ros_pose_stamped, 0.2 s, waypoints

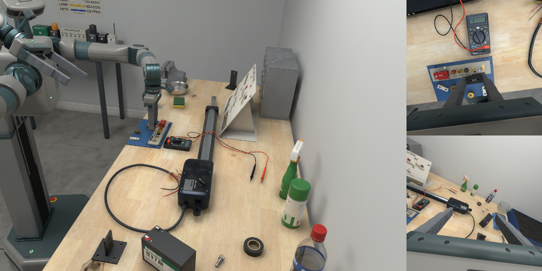R 360 -493 1360, 83 -24 -50, -12 -96 27, 128. L 578 -107 983, -2 0 -100, -26 -97 0, 48. Base. Camera 619 -1434 1721, 13 85 -51, 99 -12 6
right_pose: {position: {x: 0.3604, y: -0.4929, z: 1.3597}, orientation: {x: 0.866, y: 0.013, z: 0.478, w: 0.148}}
right_gripper: {position: 0.1280}
left_pose: {position: {x: 0.5784, y: -0.1074, z: 0.9828}, orientation: {x: -0.992, y: 0.129, z: 0.008, w: 0.000}}
left_gripper: {position: 0.0480}
base: {forward: 0.0000, left: 0.0000, turn_left: 0.000}

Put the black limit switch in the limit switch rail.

right_pose: {position: {x: 0.3603, y: -0.4925, z: 1.3598}, orientation: {x: 0.865, y: 0.013, z: 0.478, w: 0.148}}
left_pose: {position: {x: 0.5887, y: -0.1273, z: 0.9777}, orientation: {x: -0.992, y: 0.129, z: 0.002, w: -0.002}}
left_gripper: {position: 0.0381}
base: {forward: 0.0000, left: 0.0001, turn_left: 0.000}
